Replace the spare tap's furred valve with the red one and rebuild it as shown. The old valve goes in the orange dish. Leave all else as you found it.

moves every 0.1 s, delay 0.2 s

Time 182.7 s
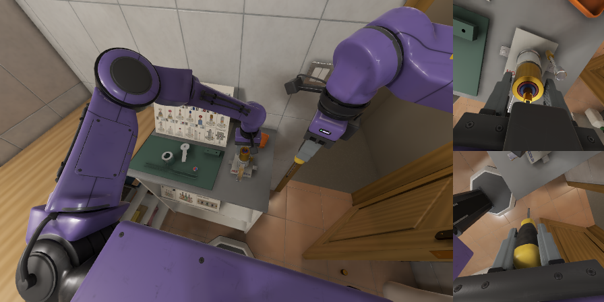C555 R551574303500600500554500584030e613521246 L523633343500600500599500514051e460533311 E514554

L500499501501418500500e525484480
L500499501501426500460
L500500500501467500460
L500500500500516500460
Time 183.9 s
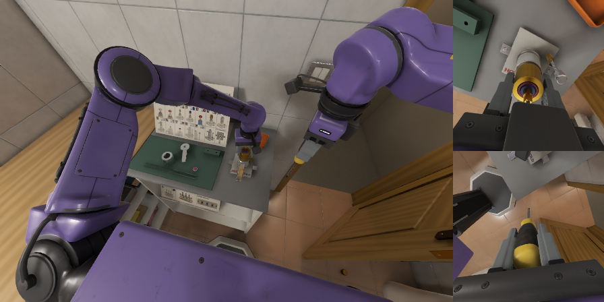C555 R551574302500600500554500584030e613521246 L523633343500600501600500492045e459534312 E514554

L500500499499582500500
L500500499499583500500e482528513
L500500499499583500500
L500500499499583500500e485528510
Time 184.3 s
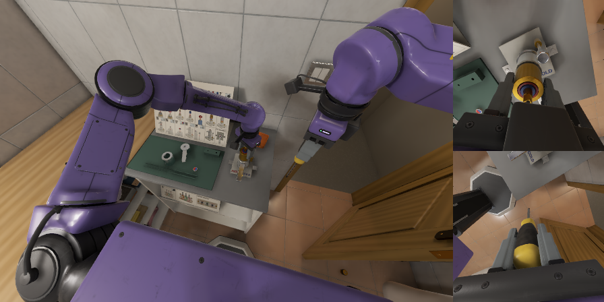C555 R551574302500600500554500584030e613522246 L523633343500600500546500411045e451543318 E514554

L500500499499582500500
L500500499499582500500e488526507
L500500499499582500500
L500500499499582500500e490526505
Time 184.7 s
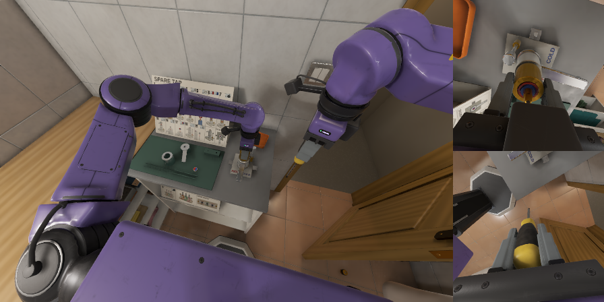C555 R551574303500600500554500584030e613522246 L523634343500600501459500409045e447552320 E514554

L500500500499582500500
L500500500499583500500e494527504
L500500500499583500500
L500500500500583500500
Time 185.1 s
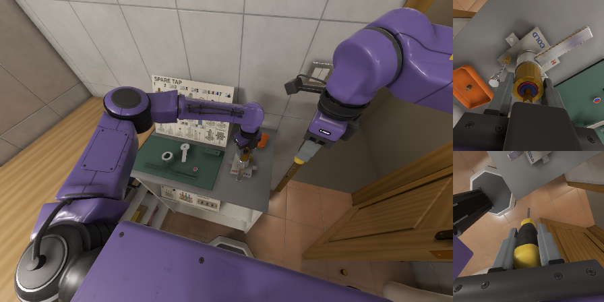C555 R551574302500600500554500584030e613521246 L523633343500600500407500464045e444557322 E514554

L500500500500582500500e497522502
L501500500500578500500
L501500500500557500500
L501500500500533500500
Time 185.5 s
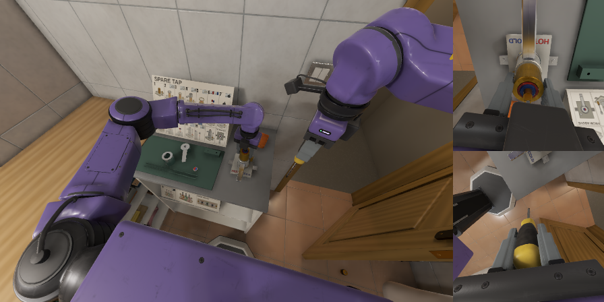C555 R551574303500600500554500584030e613522246 L523634343500600500414500551045e443565322 E514554

hold
hold
hold
hold
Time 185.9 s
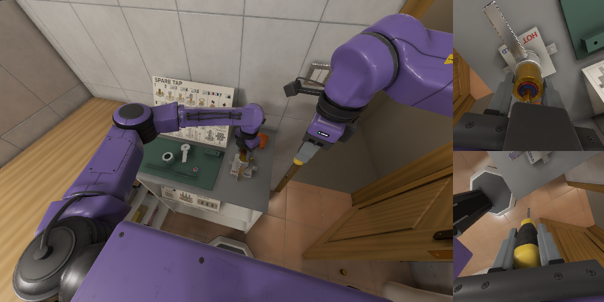C555 R551575303500600500554500584030e613522246 L523635344500600500440500580045e442569323 E514554

L501500500500475500510
L501500500500450500507e503488500
L501500499500428500500
L500500499500420500500e503481499
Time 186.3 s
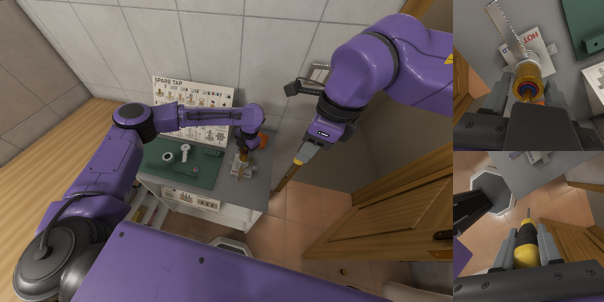C555 R551575303500600500554500584030e613522246 L523635344500600500432500574053e442569323 E514554

L499500499500418500500
L499500500500418500500e505479498
L499500500500418500500
L500500500500418500500e508478497
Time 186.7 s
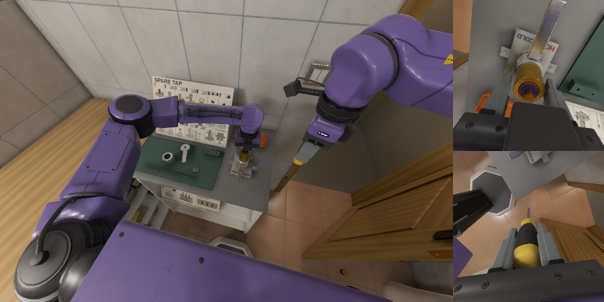C555 R551575303500600500554500584030e613522246 L523635343500600500401500486052e444561322 E514554

L500500500500417501500
L500499500500417501500e510477495
L499499500500417500500
L499499500500418500500e510476493
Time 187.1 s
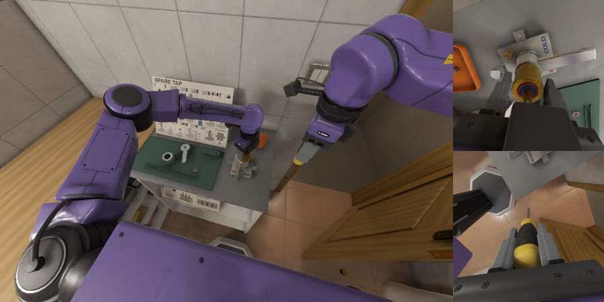C555 R551575303500600500554500584030e613522246 L523635343500600500439500420052e445556321 E514554

L499500500500418500500
L500500500500418500500e514477491
L500499501500417500500
L500499501500417500500e516477489
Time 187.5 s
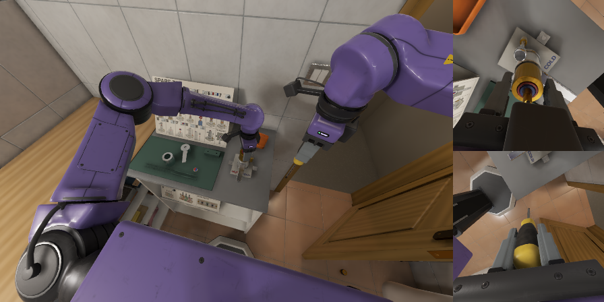C555 R551575303500600500554500584030e613522246 L523635343500600500525500403052e449548319 E514554

L500499501500418500500
L500499500500418500500e519477486
L499499500500418500500
L499499500500418500500e522479484
